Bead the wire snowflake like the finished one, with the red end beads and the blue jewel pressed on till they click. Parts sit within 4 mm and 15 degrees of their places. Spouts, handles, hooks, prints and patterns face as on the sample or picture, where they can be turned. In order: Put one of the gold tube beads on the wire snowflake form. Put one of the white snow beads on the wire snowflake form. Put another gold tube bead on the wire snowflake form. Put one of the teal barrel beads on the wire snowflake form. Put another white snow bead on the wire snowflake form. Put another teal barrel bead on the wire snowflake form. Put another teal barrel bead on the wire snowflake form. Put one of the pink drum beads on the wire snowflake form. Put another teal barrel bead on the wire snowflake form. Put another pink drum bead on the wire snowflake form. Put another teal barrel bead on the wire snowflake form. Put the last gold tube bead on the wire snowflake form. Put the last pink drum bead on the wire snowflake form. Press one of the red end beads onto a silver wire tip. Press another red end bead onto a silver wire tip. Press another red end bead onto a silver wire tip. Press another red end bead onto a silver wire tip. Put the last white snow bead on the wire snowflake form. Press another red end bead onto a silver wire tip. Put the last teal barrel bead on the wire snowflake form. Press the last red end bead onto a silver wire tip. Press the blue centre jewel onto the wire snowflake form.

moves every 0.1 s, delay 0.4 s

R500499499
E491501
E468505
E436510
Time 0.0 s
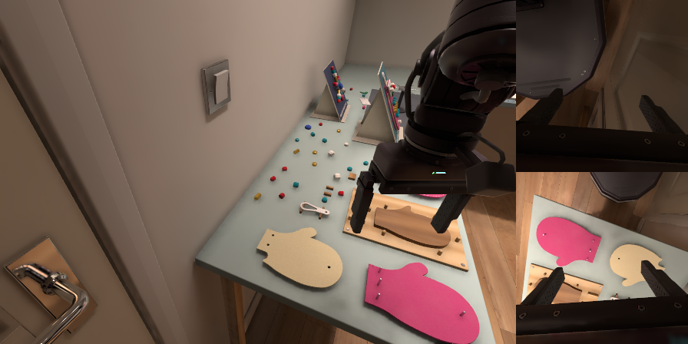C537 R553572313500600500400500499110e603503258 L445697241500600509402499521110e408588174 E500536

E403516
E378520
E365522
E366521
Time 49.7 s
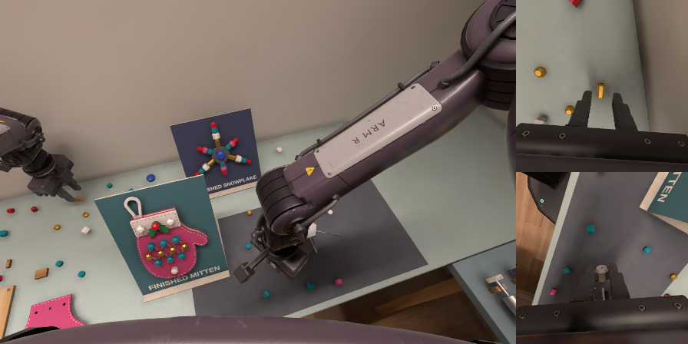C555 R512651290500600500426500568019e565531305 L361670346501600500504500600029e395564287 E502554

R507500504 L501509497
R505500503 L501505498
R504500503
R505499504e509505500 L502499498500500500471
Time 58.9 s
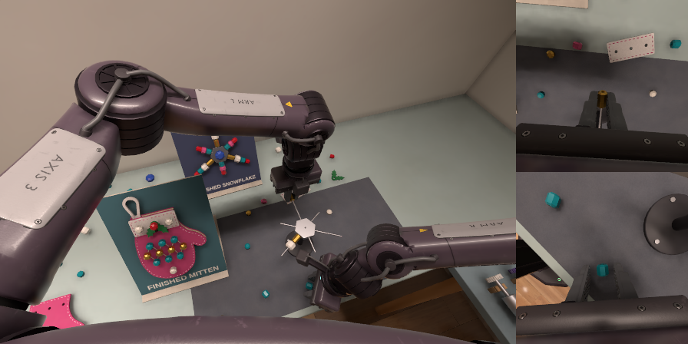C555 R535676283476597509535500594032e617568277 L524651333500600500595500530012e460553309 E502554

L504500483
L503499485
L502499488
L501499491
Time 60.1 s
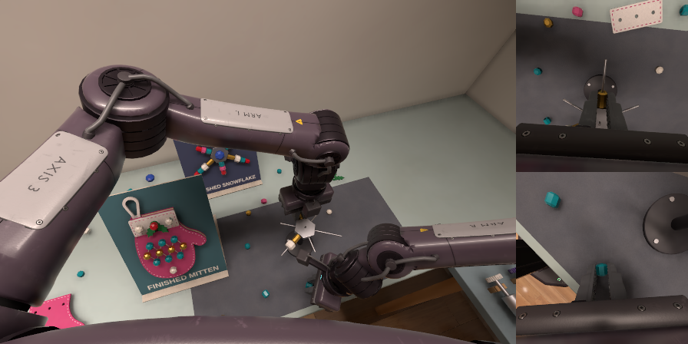C555 R535676283476597509535500594015e617568277 L528651320500600500595500530017e461554309 E502554

hold
hold
hold
hold
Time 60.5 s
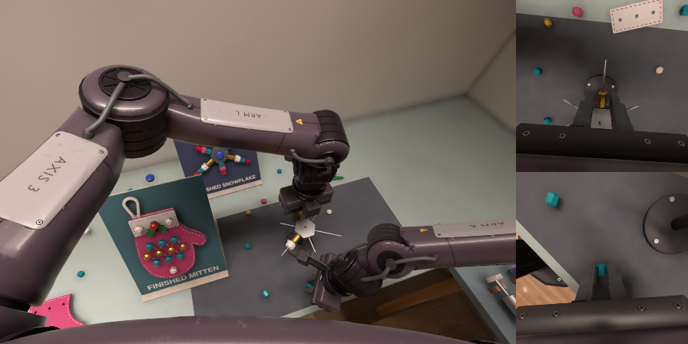C555 R535676283476597509535500594015e617568277 L528651320500600500595500530022e461554309 E502554

hold
hold
hold
hold
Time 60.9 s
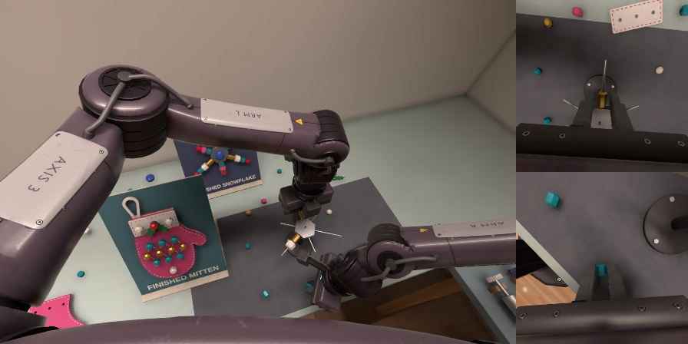C555 R535676283476597509535500594015e617568276 L528651320500600500595500530022e461554309 E502554

hold
hold
hold
hold
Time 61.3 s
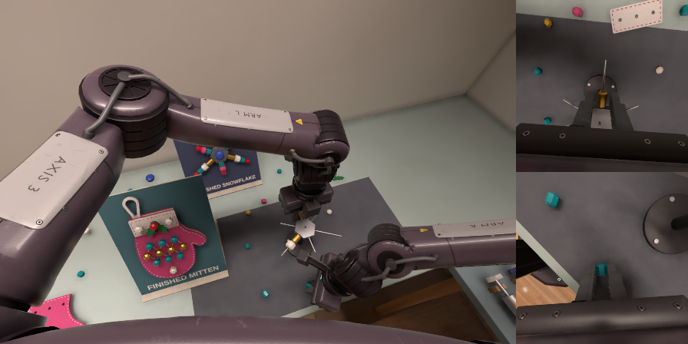C555 R535676283476597509535500594015e617568276 L528651320500600500595500530022e461554309 E502554

hold
hold
hold
hold
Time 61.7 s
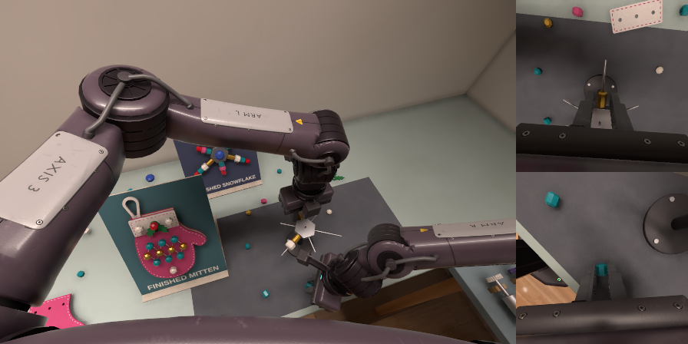C555 R535676283476597509535500594015e617568276 L528651320500600500595500530022e461554309 E502554

hold
hold
hold
hold
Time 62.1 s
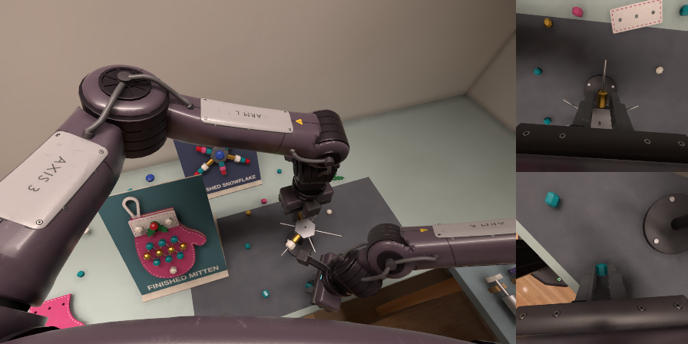C555 R535676283476597509535500594015e617568276 L528651320500600500595500530022e461554309 E502554

hold
hold
hold
R500493499 L498495499e502492500
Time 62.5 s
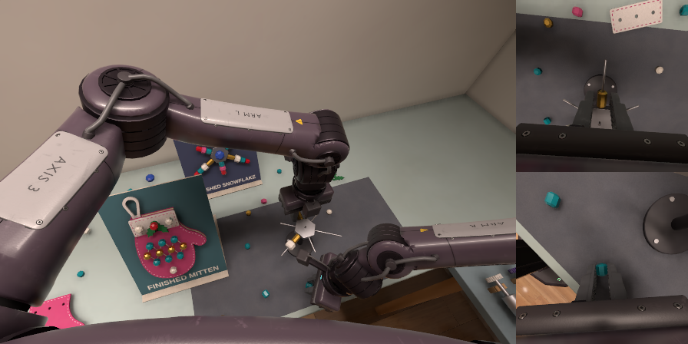C555 R535676283476597509535500594015e617568276 L528651320500600500595500530022e461554309 E502554

R500485499500501500500 L496490501
R501476502500508500500 L489484506500502500500e493481502
R501471504500517499500 L479479512499504500514e483479503
R502472505500526499500 L468475520499506499500e471479503
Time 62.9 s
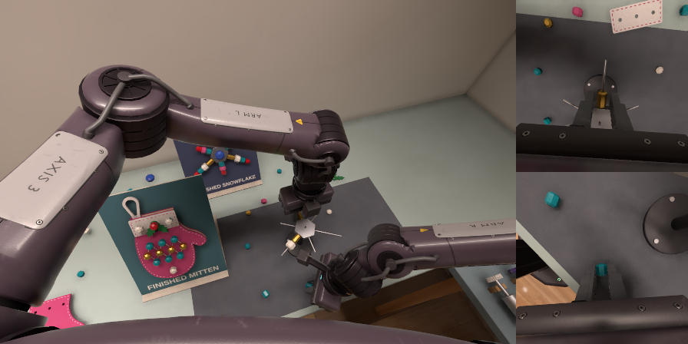C555 R535676283476597509535500594015e617568276 L528651320500600500595500530022e461554309 E502554

R501475506500532500500 L458474526499508499500
R501477506500534500500 L450475530500510500500
R502478507500533499500 L447477530502512501500
R502479508500531499500e486495521 L444482526502513501500
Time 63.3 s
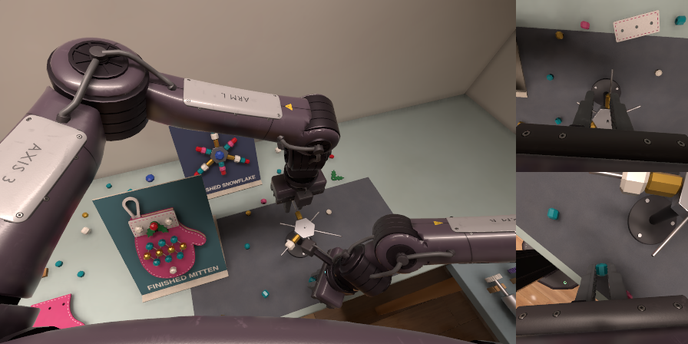C555 R535665285478597513551500586015e619564275 L522643324500600499596500526022e456547310 E502554

R501481508500527500500 L441487521502513500500
R500486509500518499500 L438494514501511500500
R498492508500509499500 L435500507500509500500e458494486
R498498506 L434506501498507500500e460497484
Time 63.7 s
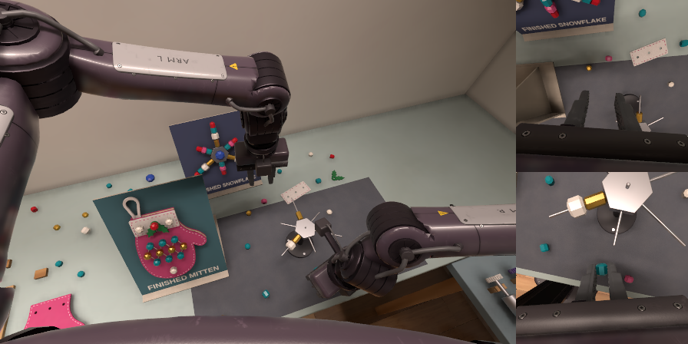C555 R537655288487597522586500551015e618563276 L500633337500600500599500510036e439538309 E502554

R498501504 L436510497497505501500
L437514493496504501500
L438516491497503501500
L438519488497503500500e467512479
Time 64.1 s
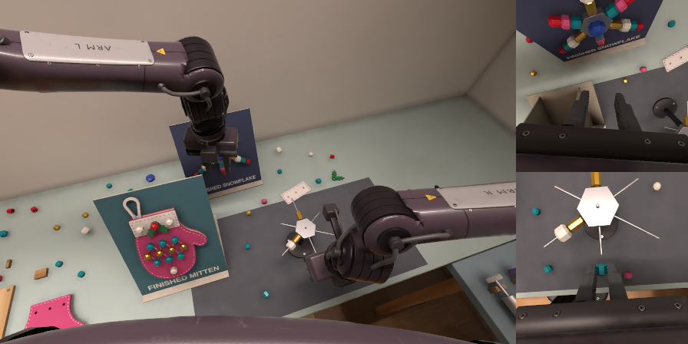C555 R537650292492597524595500531015e613561283 L473631343500600501600500494036e420533303 E502554

L439520486498503500500e469516478
L440521485499503501500e470518476
L441521484500504501500e472520474
L442522484501505500500e472521470
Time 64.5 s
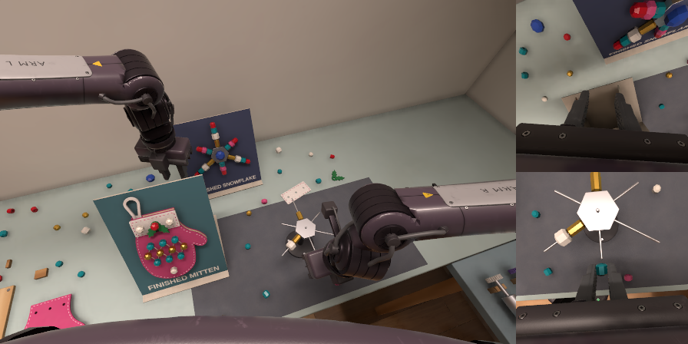C555 R537651293492597524595500530015e613561284 L445638340500600496599500488036e403535294 E502554

L442524483501505500500e476518470
L443525482502505500500e481518471
L445525482502505500500e482516472
L447524482503505500500
